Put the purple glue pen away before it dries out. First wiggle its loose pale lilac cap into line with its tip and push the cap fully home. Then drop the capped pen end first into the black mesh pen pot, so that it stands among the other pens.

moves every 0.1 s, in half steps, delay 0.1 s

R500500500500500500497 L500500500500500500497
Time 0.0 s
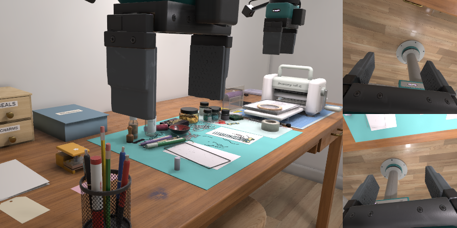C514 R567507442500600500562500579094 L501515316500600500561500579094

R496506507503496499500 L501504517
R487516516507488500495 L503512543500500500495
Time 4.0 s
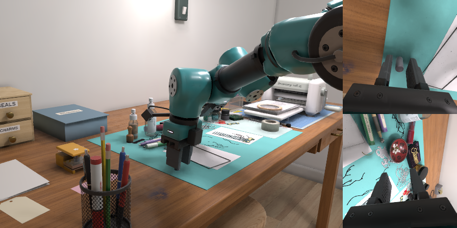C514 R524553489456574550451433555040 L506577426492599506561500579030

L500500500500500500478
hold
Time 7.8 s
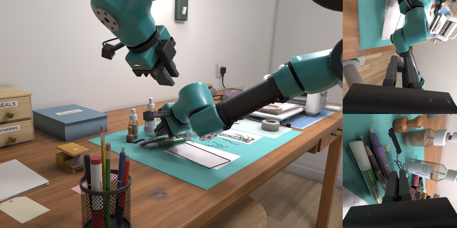C514 R492572482450564558458424549004 L499523418544572554540430560014

R493516510
R498506499498500499500
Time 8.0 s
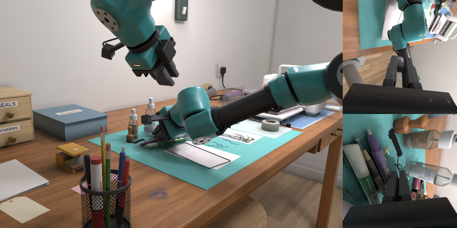C514 R491575484449563558458423548004 L499523418544572554540430560014

R505502492495500497500
R509500487493500493500
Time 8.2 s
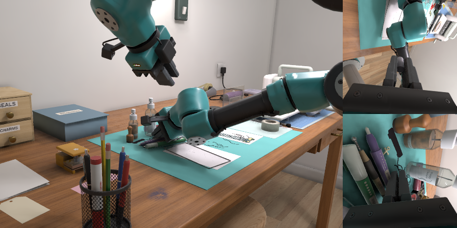C514 R491575484449564558458423548003 L499523418544572554540430560014

R511496486491500492500
R513494484488500490500
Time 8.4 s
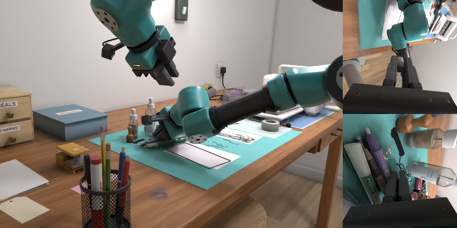C514 R492575483451566556456425550003 L499523418544572554540430560014

R516492486486502489500
R515496484487502487500
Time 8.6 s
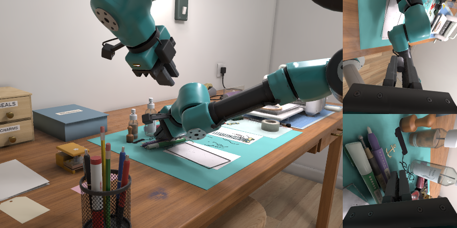C514 R493575481453571553454429553004 L499523417544572554540430560014

R514498485489500488500
R510502485491498492500
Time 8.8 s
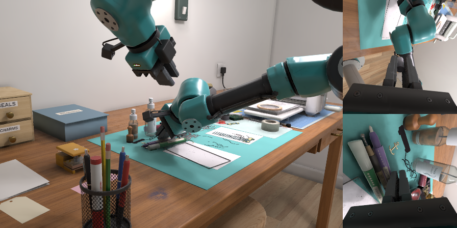C514 R495574479457575550451434557003 L499523417544572554540430560014

R508500488492500495505
R508492491493500496500
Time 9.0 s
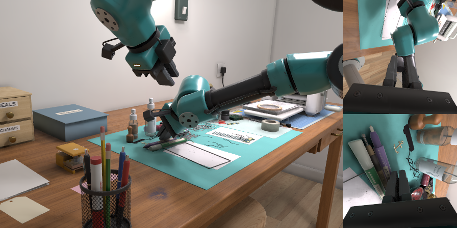C514 R496574478459578547448438559003 L499523418544572554540430560014

R507484493496500495517
R512476489496500495500
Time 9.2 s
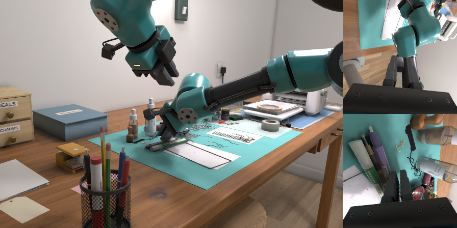C514 R497573477460580545447440560007 L499523417544572554540430560014

R519474479495500497517
R525478480497500498500
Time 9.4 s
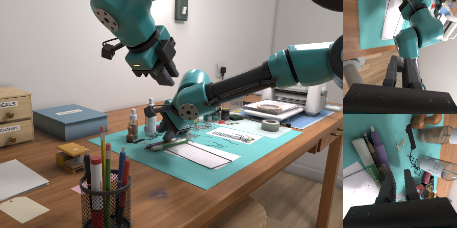C514 R498571476462581544446442561023 L499523417544572554540430560014

R525490483497500498500
R517496492
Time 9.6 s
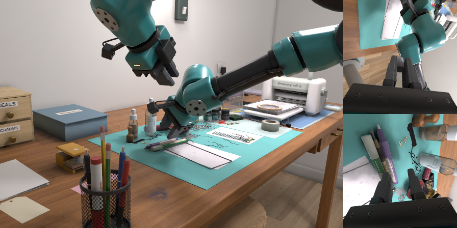C514 R500569473462582543446443562033 L499523417545572554540430560014

hold
hold
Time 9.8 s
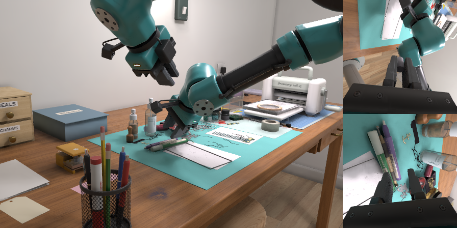C514 R502568472463583542446444562033 L499523417544572554540430560014

hold
R498508499500500500485
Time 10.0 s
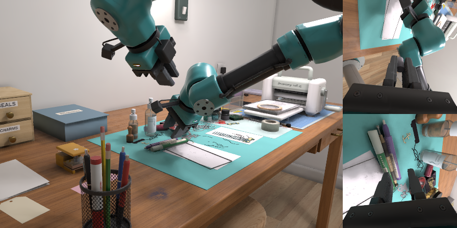C514 R502568472463583542446444562033 L499523417544572554540430560014

R496516499
R490518508
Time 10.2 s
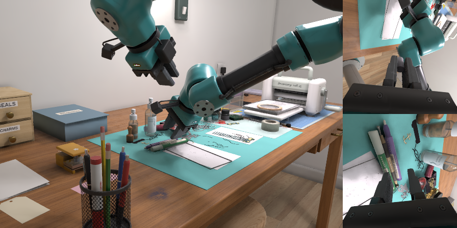C514 R502569472463583542445444562028 L499523417544572554540430560014

R485514516
R486516515
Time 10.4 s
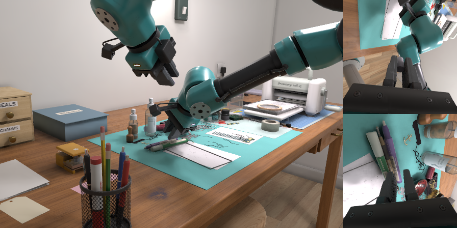C514 R501571473463583542445444562018 L499523418544572554540430560014

R491514511
R493510507
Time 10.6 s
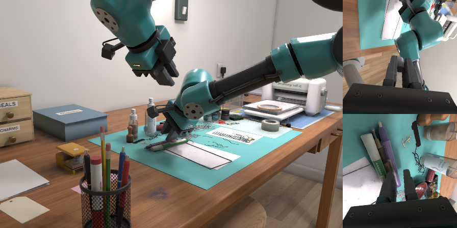C514 R500573475463583542445444562018 L499523417544572554540430560014

R495508504
R500506500
